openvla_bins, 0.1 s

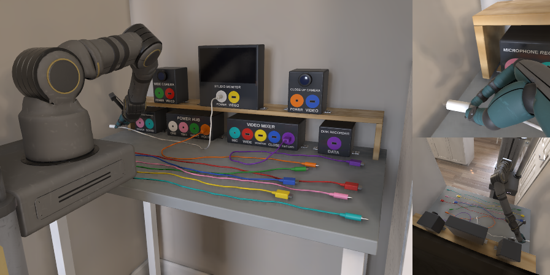R -335 -45 1329, -72 53 46, 40 -23 89, 0, tips 13 31 104, 13 48 106, 5 37 57. Base. Camera 363, -3 -96 -28

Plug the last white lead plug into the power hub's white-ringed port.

132 123 124 129 138 133 0 128 128 128 128 128 128 128 128 128 128 128 128
